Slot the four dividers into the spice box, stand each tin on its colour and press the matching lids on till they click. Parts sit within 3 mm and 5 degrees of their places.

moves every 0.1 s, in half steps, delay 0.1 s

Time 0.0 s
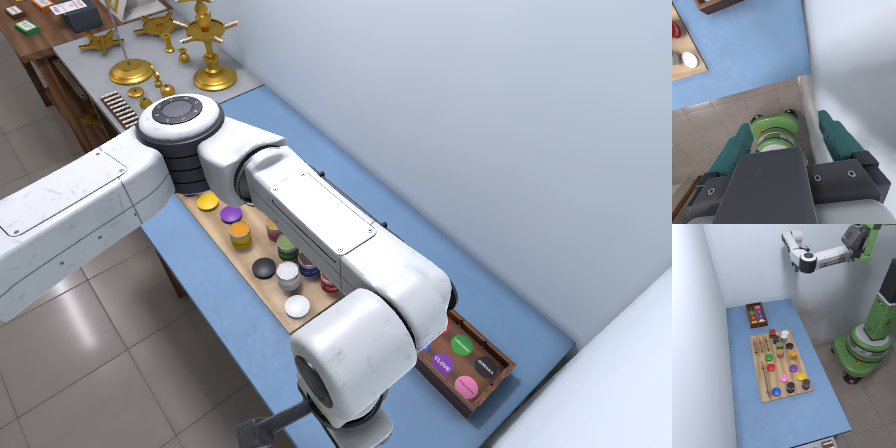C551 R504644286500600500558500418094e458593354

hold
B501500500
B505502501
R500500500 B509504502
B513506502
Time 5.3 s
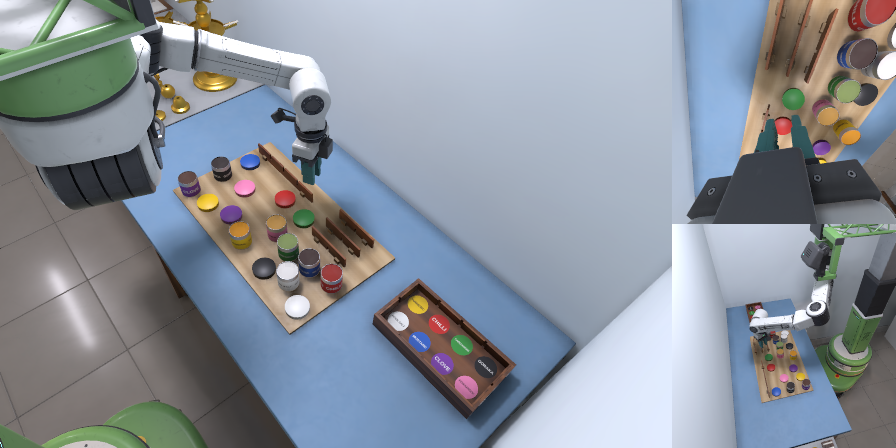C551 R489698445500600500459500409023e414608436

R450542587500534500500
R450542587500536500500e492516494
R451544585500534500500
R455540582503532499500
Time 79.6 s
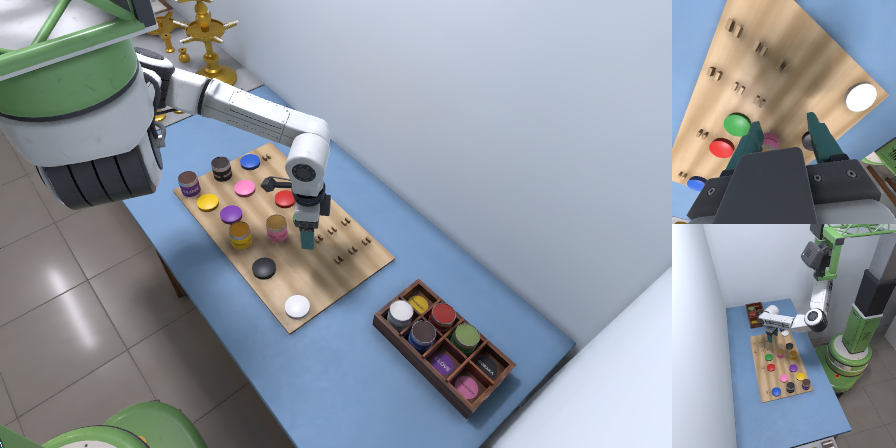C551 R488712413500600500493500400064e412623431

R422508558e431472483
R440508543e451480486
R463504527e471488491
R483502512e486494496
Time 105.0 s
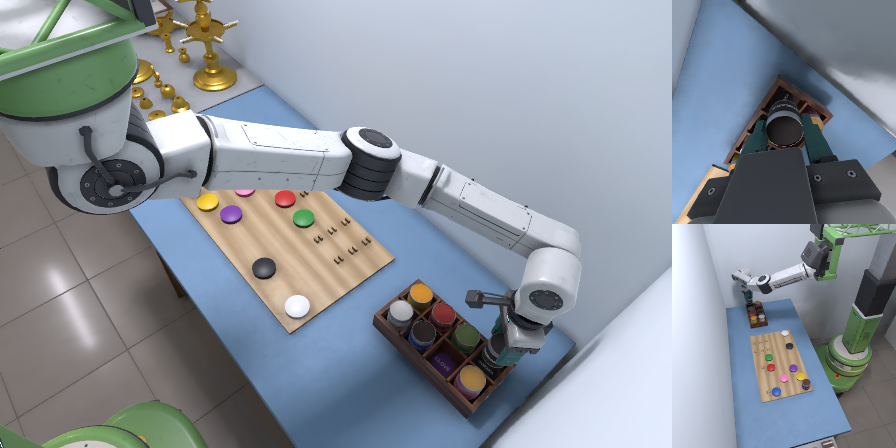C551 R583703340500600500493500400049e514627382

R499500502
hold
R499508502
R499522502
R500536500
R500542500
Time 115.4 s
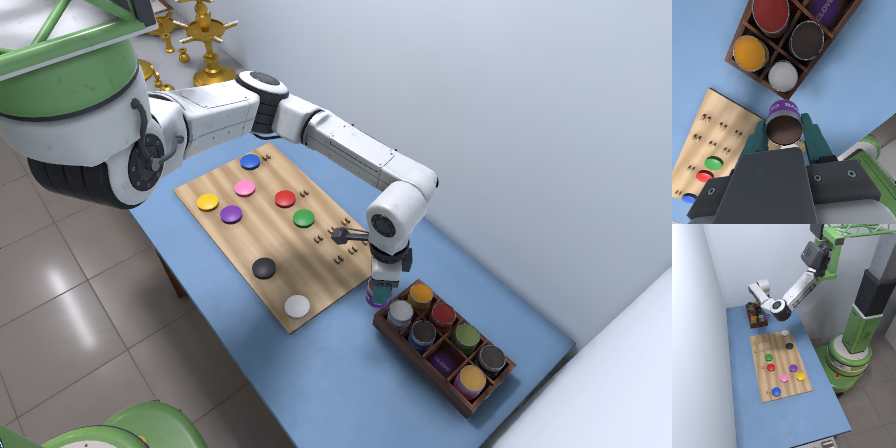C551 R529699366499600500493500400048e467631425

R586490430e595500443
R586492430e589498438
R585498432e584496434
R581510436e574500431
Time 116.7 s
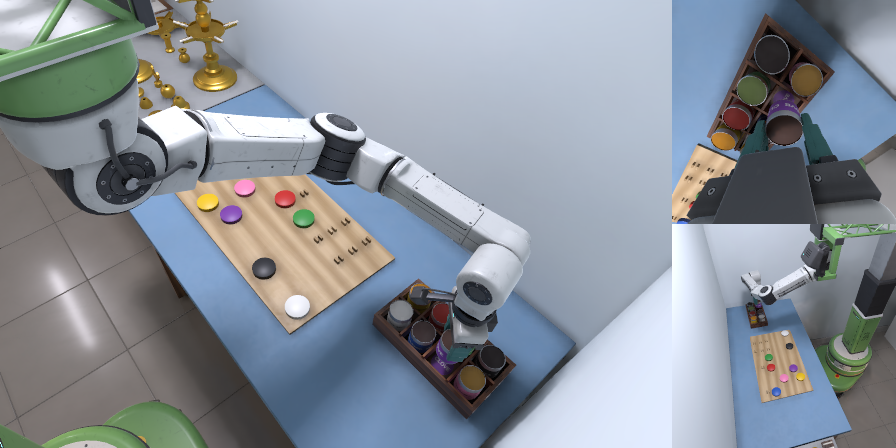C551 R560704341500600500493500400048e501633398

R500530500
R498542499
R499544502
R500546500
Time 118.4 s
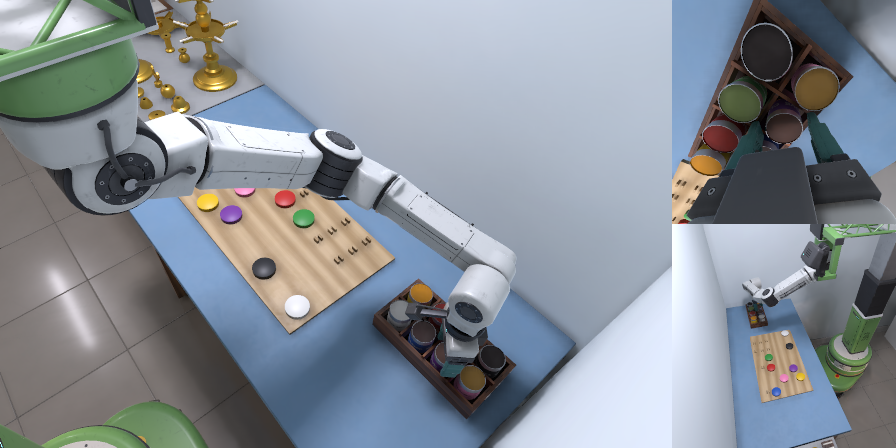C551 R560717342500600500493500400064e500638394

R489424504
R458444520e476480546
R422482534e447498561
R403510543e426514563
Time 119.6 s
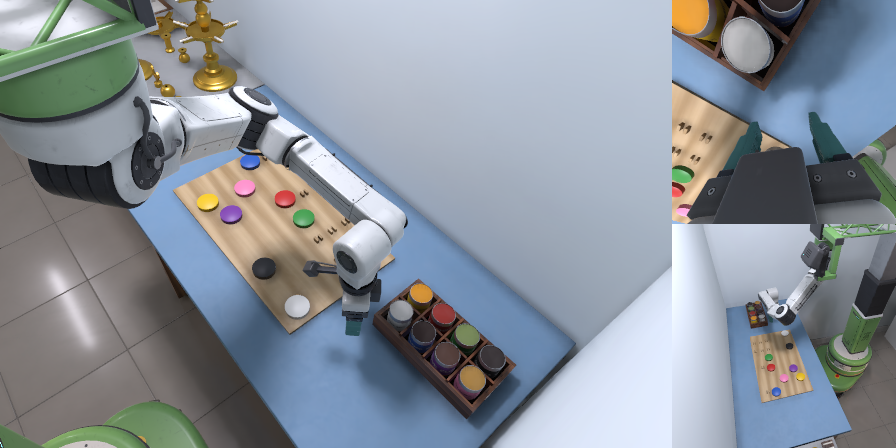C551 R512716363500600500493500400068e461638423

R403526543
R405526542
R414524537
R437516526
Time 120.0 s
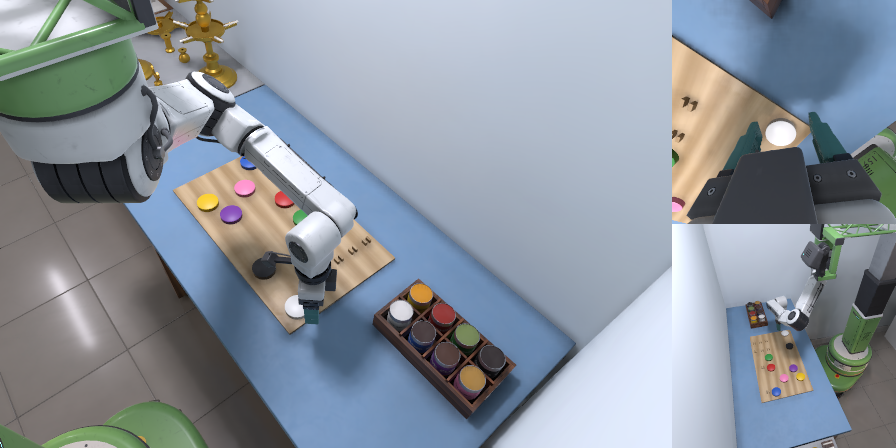C551 R491722372500600500493500400068e441635429

R461510517
R483504508
hold
R500500500
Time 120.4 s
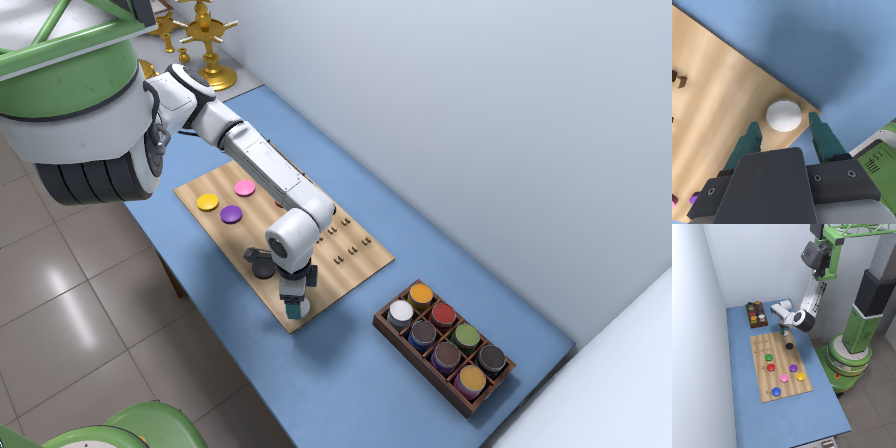C551 R484724374500600500493500400068e431632430

hold
R500502500
R500512500
R500526500
R501532498
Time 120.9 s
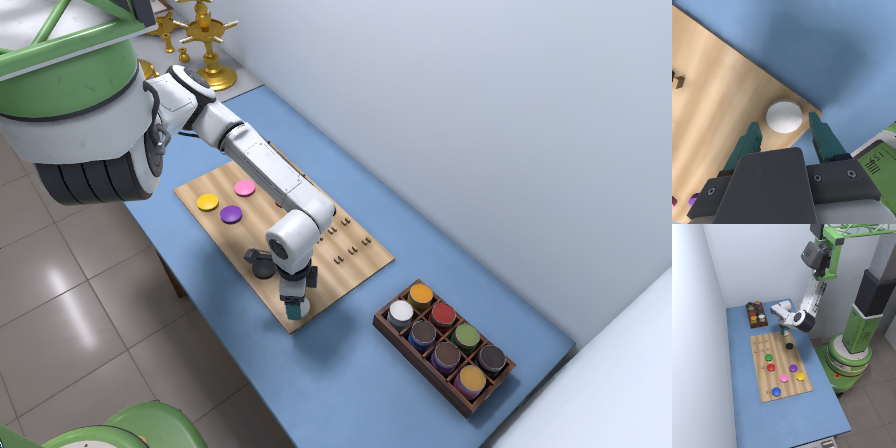C551 R484725375500600500493500400068e432633430

R501532498500500500477e507512494
R500522500
R500512500
R500504500
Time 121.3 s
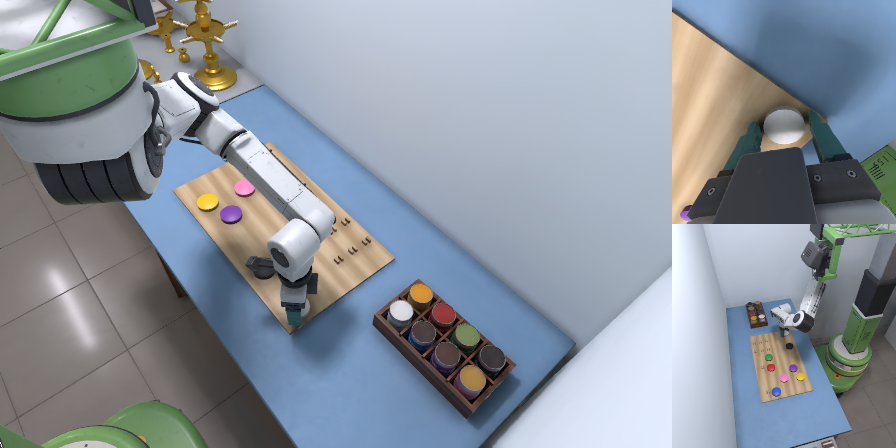C551 R484731375500600500493500400068e433635428

hold
hold
R504486500
R514474498
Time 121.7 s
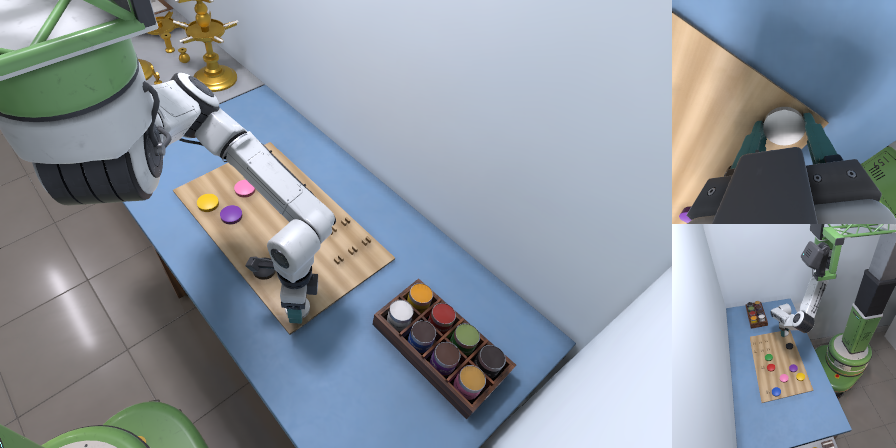C551 R484731375500600500493500400055e433636428

R541460493
R565452489
R585450485
R596456483
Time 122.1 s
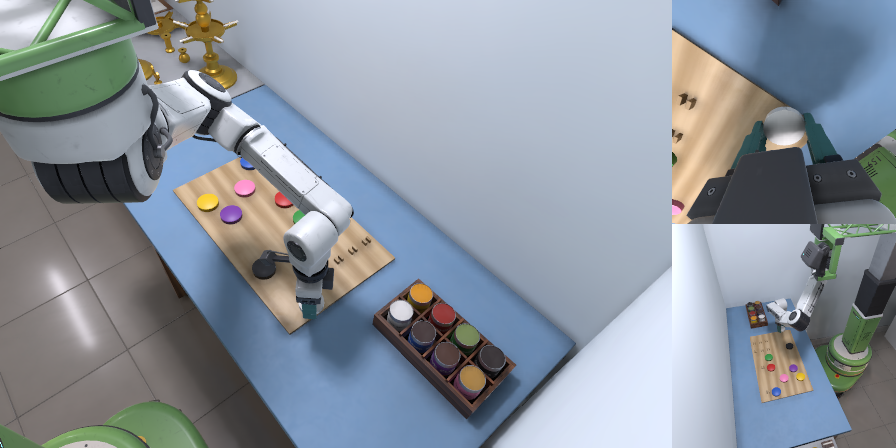C551 R494723373500600500493500400055e439634429

R603460482
R604462481e590496483
R603464482e589492480
R603466482e586490477
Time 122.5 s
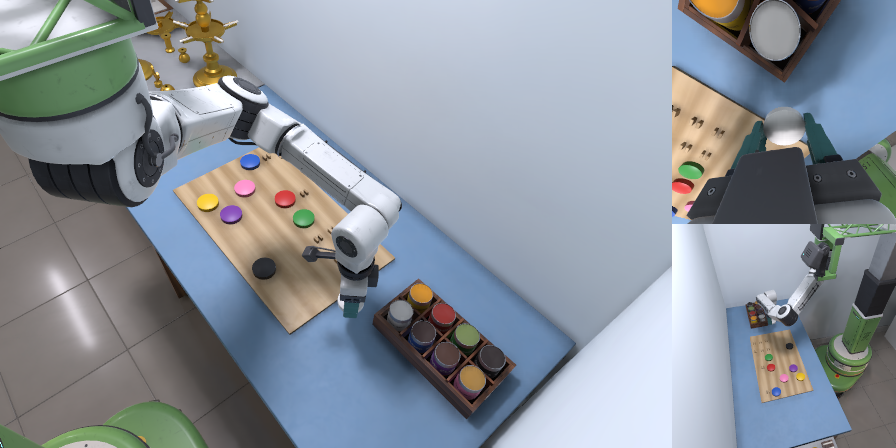C551 R516714369499600500493500400055e457635426

R599472482e579492473
R589476484e571492471
R565488489e550494477
R541496493
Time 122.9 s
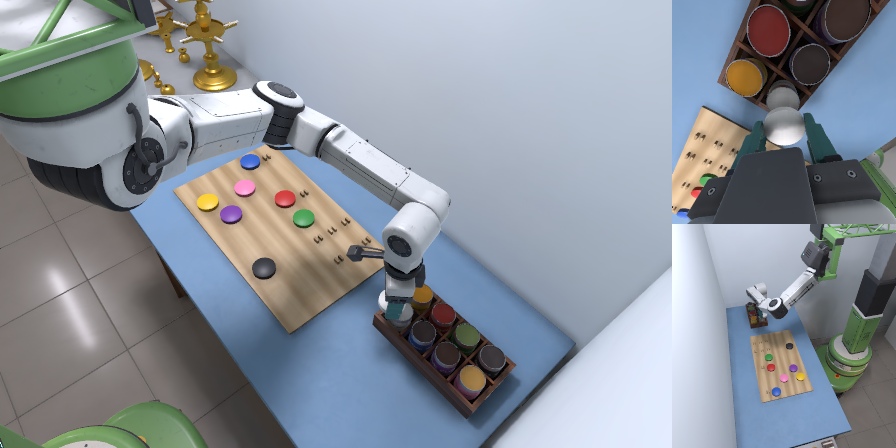C551 R534709366499600500493500400055e474633420

R519500498
hold
hold
hold
R501514498
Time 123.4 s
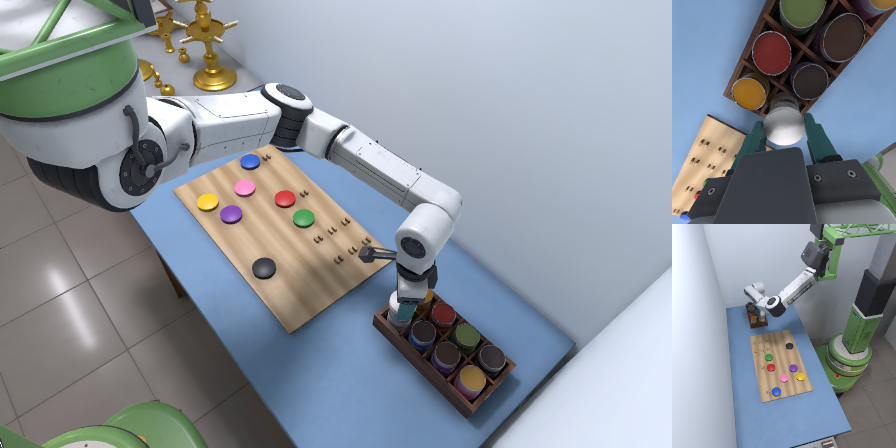C551 R539709365500600500493500400055e478632418

R501528498
R501530498
R500524500
R500520500
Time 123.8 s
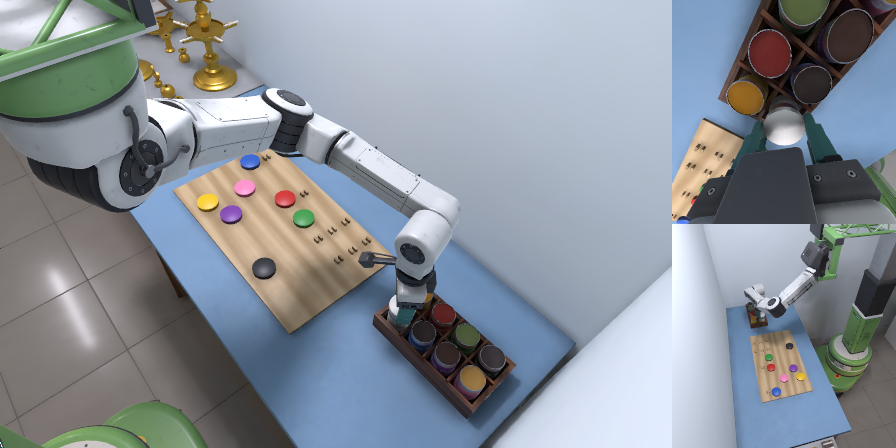C551 R540712365500600500493500400055e478635417

R500520500
R500526500
R500532500
R500532500
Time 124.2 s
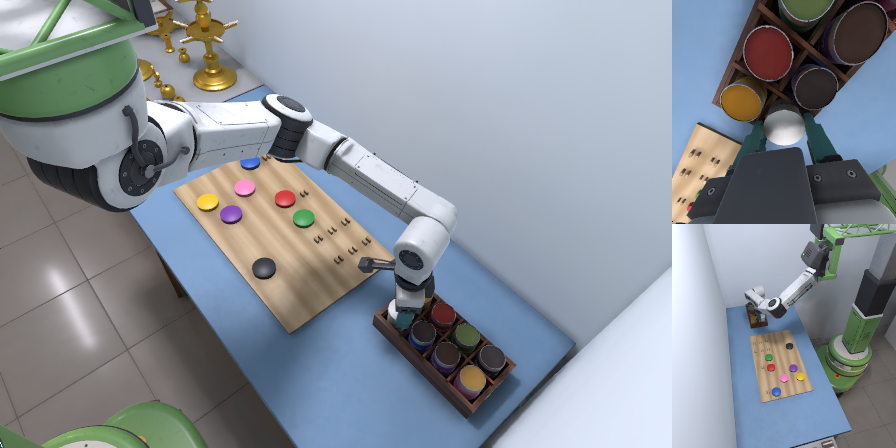C551 R540717365500600500493500400055e478637416

hold
hold
hold
R500518500
R500512500
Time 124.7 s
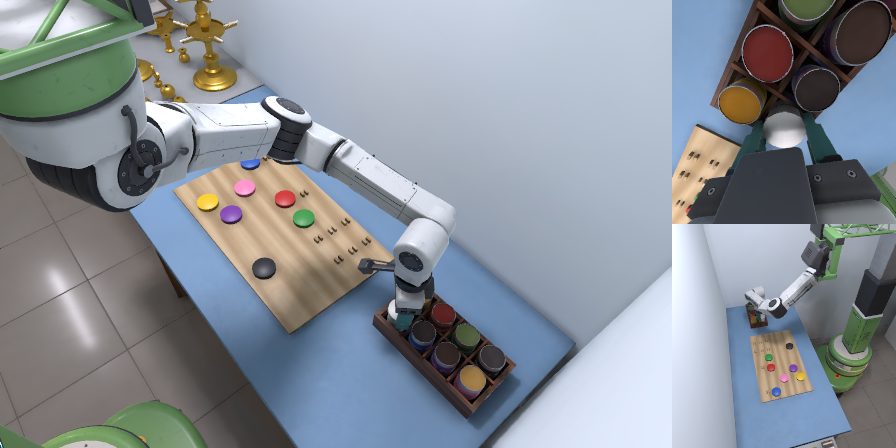C551 R540718365500600500493500400055e478637415

R500506500
R500500500500500500510
hold
R500498500
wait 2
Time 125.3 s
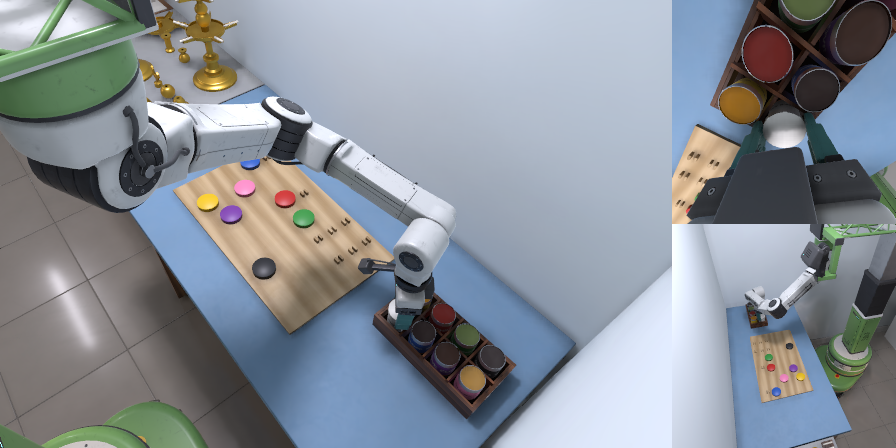C551 R540718365500600500493500400061e478638415

hold
R500500500
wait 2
R500486500e504488506
R497470501500500500503
R489448504
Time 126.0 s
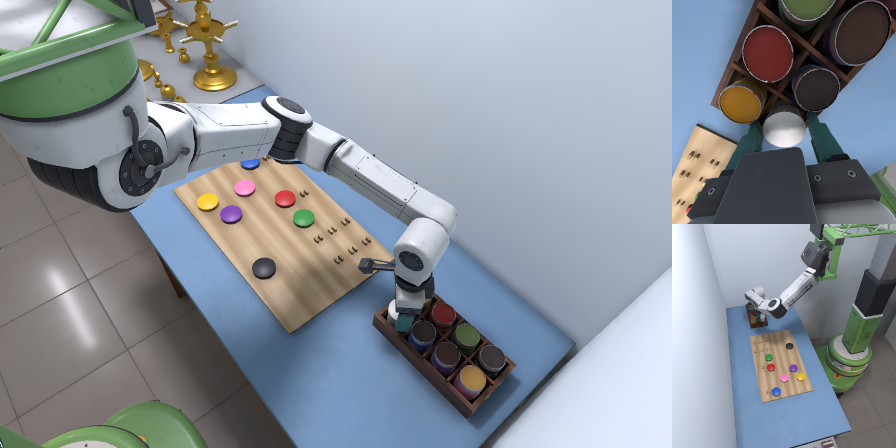C551 R540717365500600500493500400065e478637416

R475438510
R446462525
R418498539e423490541
R403518543e408496541
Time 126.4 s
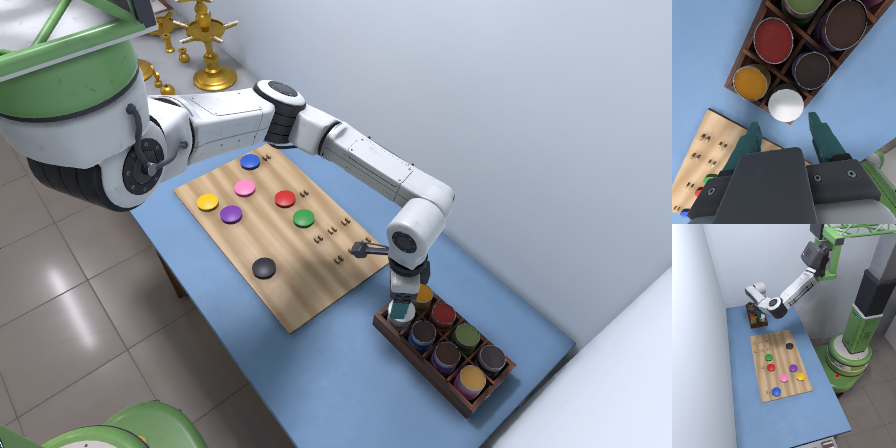C551 R534707368500600500493500400068e473632422

R403522543e404496534
R402524544e400496528
R402524544e400488526
R402524544e400484519
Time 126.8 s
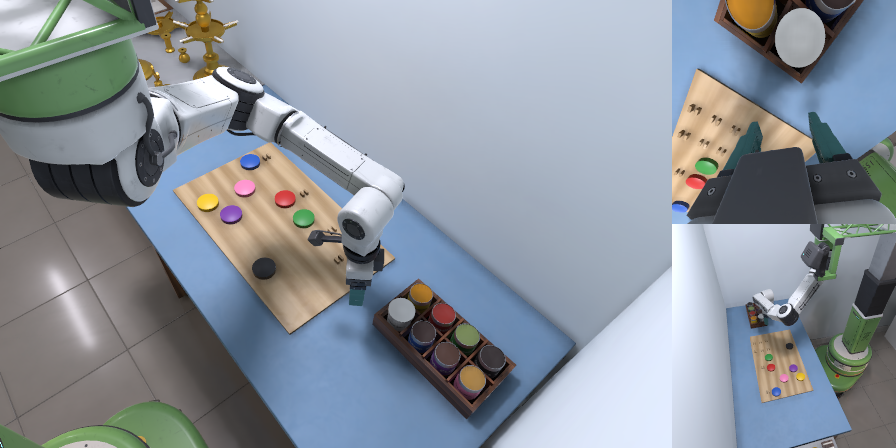C551 R516711376500600500493500400068e452631429

R404524543e400480515
R404524543e400476510
R403524543
R402522544
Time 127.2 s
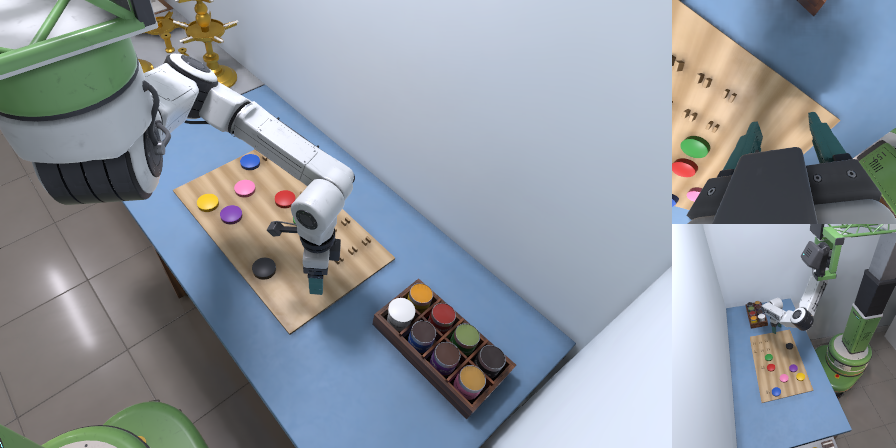C551 R493717386500600500493500400068e431627432

R404522543
R410522541
R419520537
R439514526
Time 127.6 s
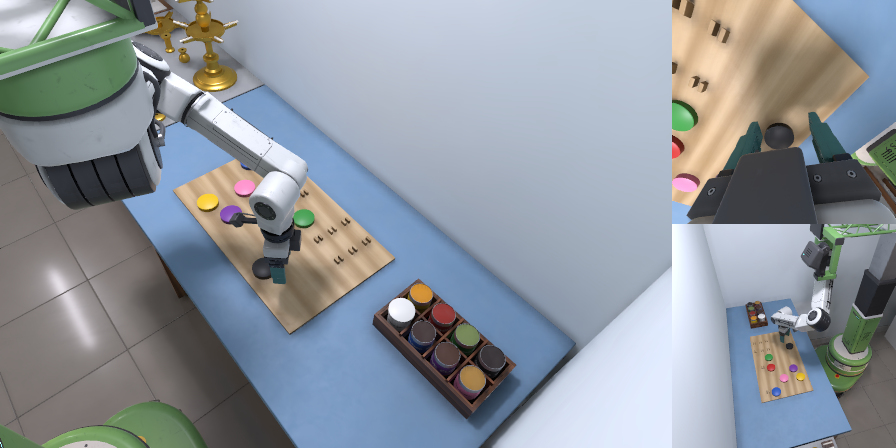C551 R473722396500600500493500400068e410621431

R463508518
R482504509
hold
hold
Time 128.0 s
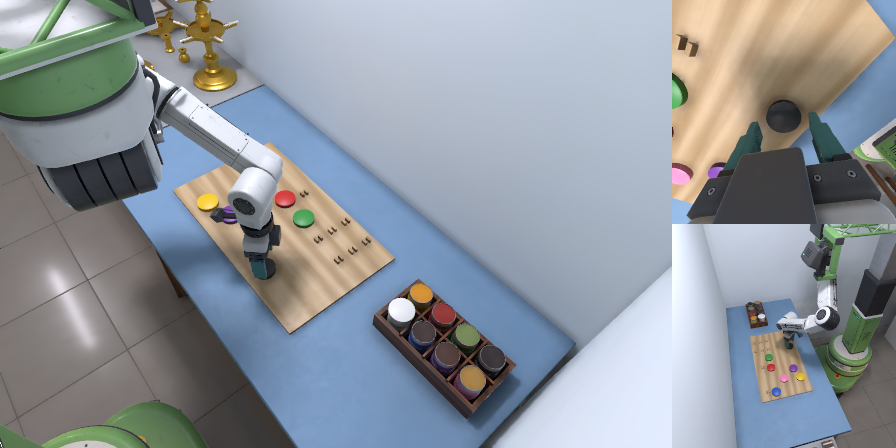C551 R463724400500600500493500400068e402617430

hold
hold
R500512500
R502526501
R502534501
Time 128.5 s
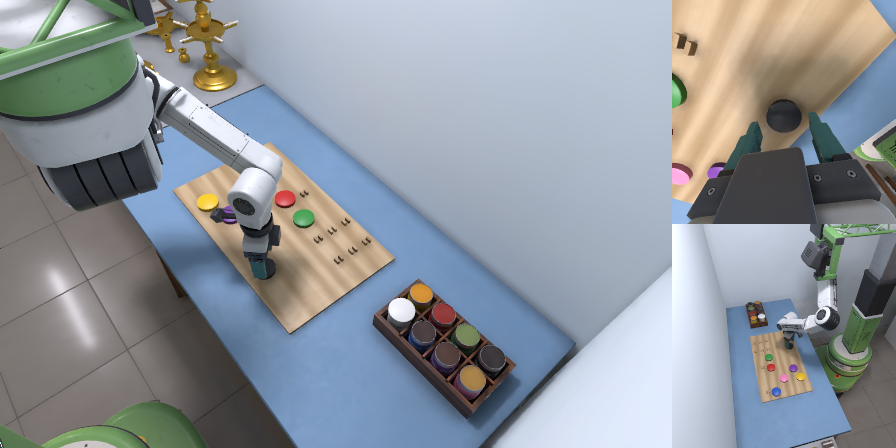C551 R463725400500600500493500400068e403618430

R500532500500500500477
R498522499
R500510500
R500502500
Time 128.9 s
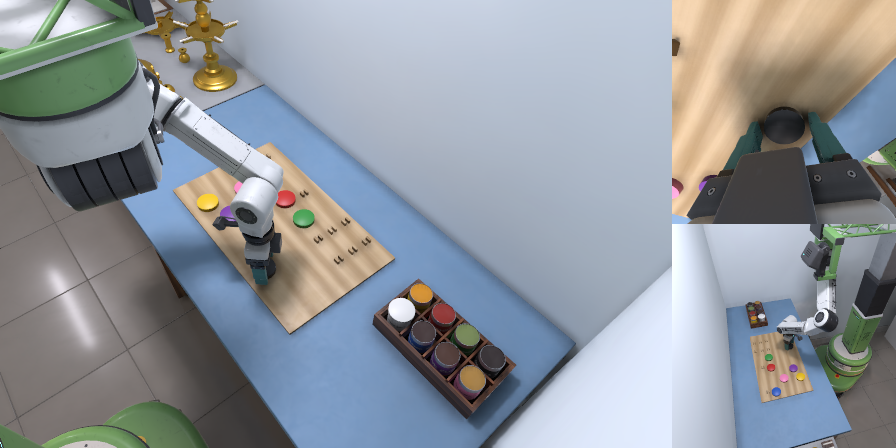C551 R463731400500600500493500400065e404622429

R500500500
hold
hold
R503488499
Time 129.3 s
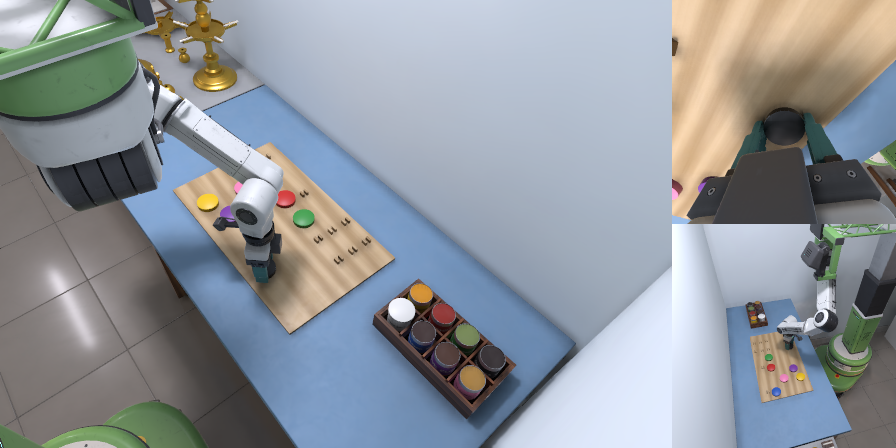C551 R463731400500600500493500400055e404622429

R506472496
R524452487
R546442477e535484519
R569446466
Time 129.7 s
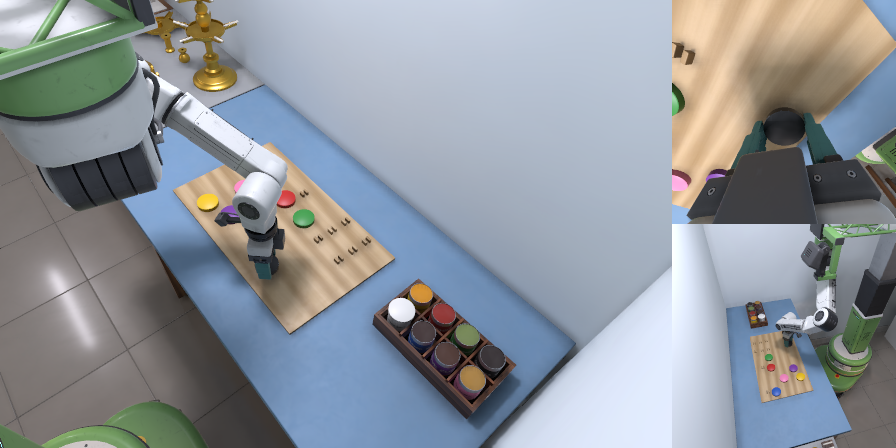C551 R467724398500600500493500400055e405620430

R584458458
R592470450
R596480452
R596486450
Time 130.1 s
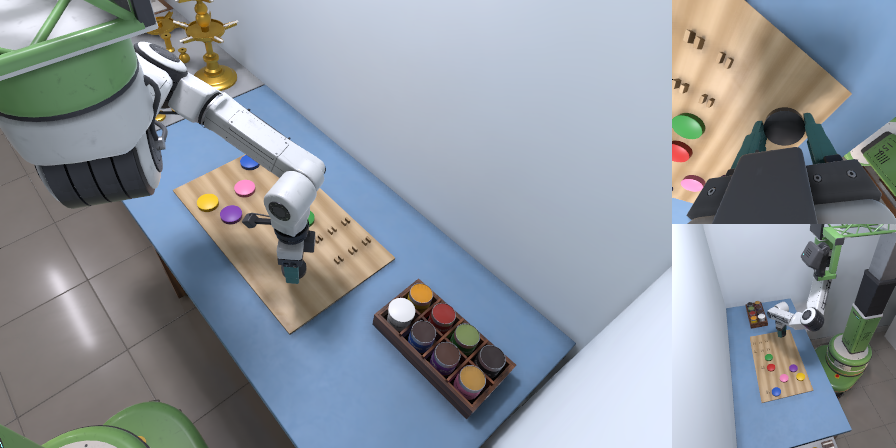C551 R485716389500600500493500400055e420623433

R596486450e606532490
R596488450
R598488451
R596488450
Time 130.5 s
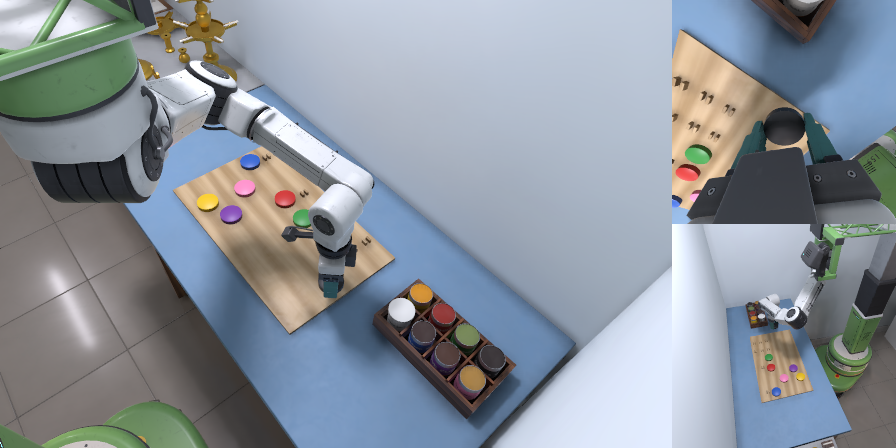C551 R505713379500600500493500400055e442630431

R596486450
R596488450e600508465
R596488450
R598486451
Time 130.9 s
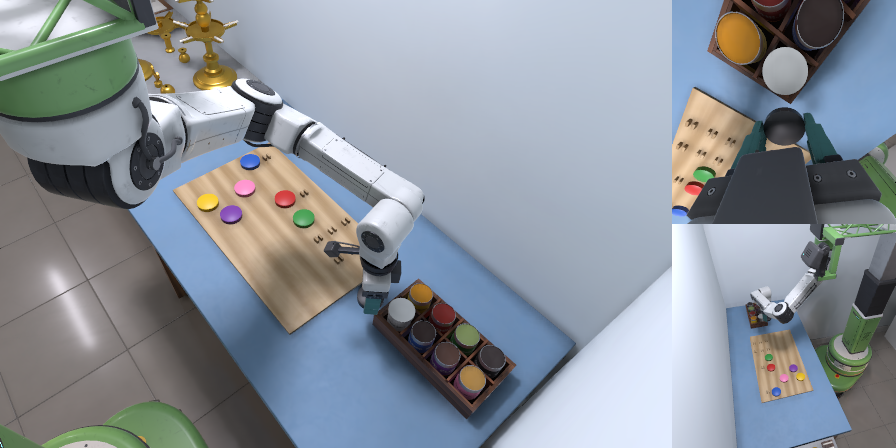C551 R526711368499600500493500400055e464634424

R598486451
R596488452e589494447
R596488452e586488443
R598486451e583488437
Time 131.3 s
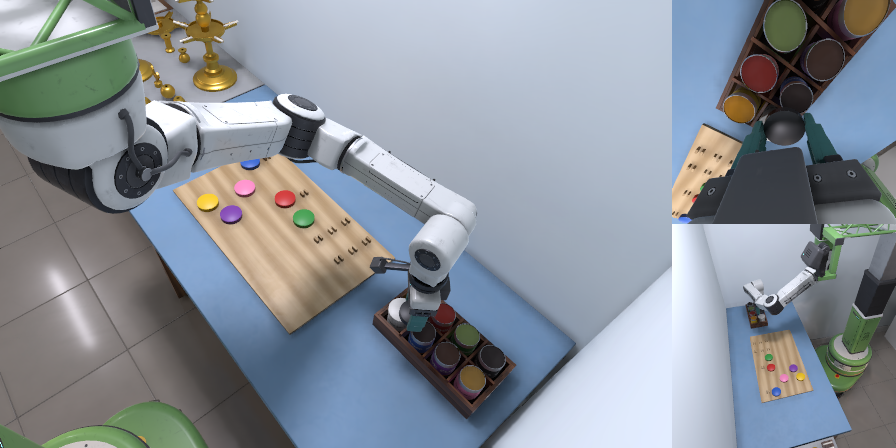C551 R547708358499600500493500400055e484634413

R598488451e578486433
R596490450e576484428
R596492452e572482421
R592498455
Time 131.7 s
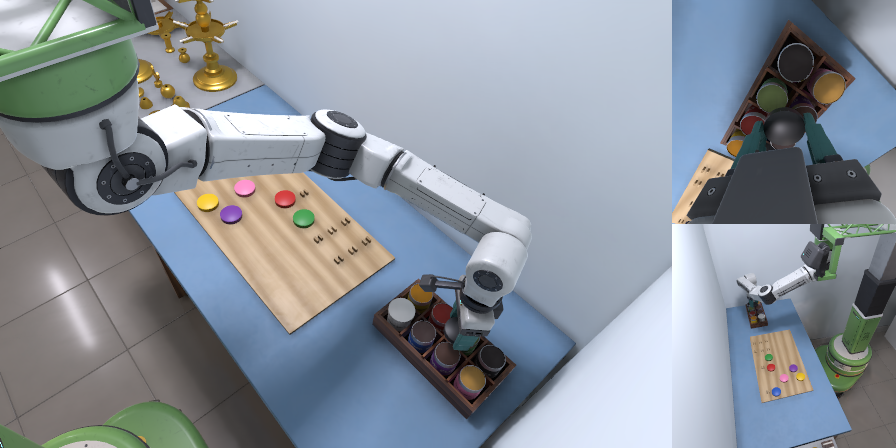C551 R567706347499600500493500400055e501631399

R582504461
R557512474
R531516486
R512512497
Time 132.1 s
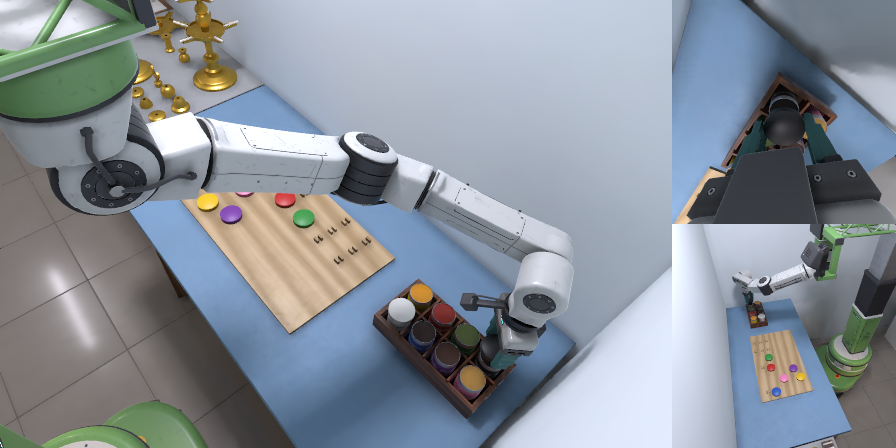C551 R582708340499600500493500400055e513629382

hold
hold
hold
R499512502
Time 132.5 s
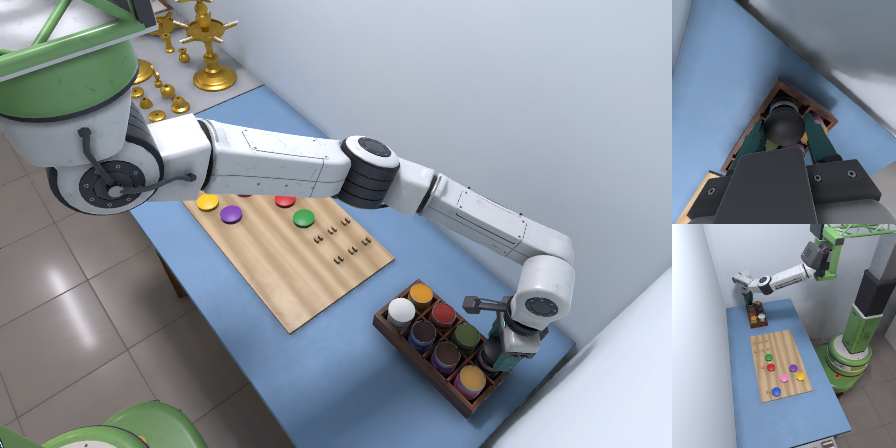C551 R583709340500600500493500400055e514629380

R499526502
R500530500
R500524500
R499520502
